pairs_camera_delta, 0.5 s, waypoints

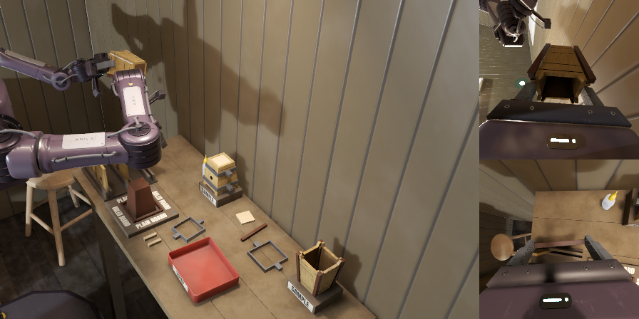R -285 -81 1584, 15 45 88, 71 57 -41, 101. L -391 -323 1602, 82 -4 -57, 55 -25 80, 80. Base. Camera 1037, 4 -80 -59

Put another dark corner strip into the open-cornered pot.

R: position x=-19 y=-50 z=-102 rotation rx=+1.1 ry=-15.3 rz=-4.9 grip=-11 | L: position x=+48 y=+50 z=-34 rotation rx=-0.1 ry=+0.0 rz=-0.1 grip=-13 | base forward=+0 left=+0 turn_left=+0.0
